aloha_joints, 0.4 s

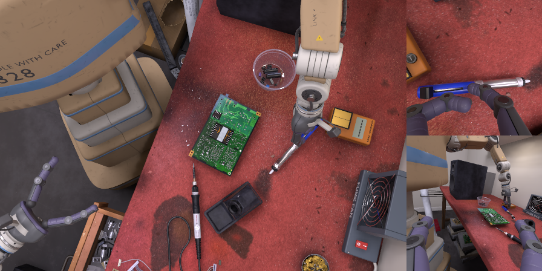R joints 43 41 -45 91 -66 46 109, 319 -92 173, -28 96 -7, 95 29 12, 126, tips 0 -74 146, 0 74 147. L joints -56 131 11 97 -17 1 -118, 455 461 41, 37 -3 -93, 29 -95 15, 0, tips 0 -2 144, 0 -11 108. Torso joints 435. Camera 482 154 927, -17 9 -98, 45 89 0
[-0.983, 2.294, 0.195, 1.699, -0.297, 0.015, -2.054, 0.00, 0.000, -0.002, 0.144, 0.000, -0.011, 0.108, 0.745, 0.710, -0.782, 1.584, -1.158, 0.800, 1.900, 1.00, 0.000, -0.074, 0.146, 0.000, 0.074, 0.147, 0.435]

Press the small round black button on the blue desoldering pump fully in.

[-0.762, 2.282, 0.133, 1.800, -0.403, 0.069, -2.038, 0.00, 0.000, 0.003, 0.148, 0.000, -0.012, 0.108, 0.740, 0.715, -0.776, 1.593, -1.156, 0.798, 1.905, 1.00, 0.000, -0.074, 0.146, 0.000, 0.074, 0.147, 0.435]
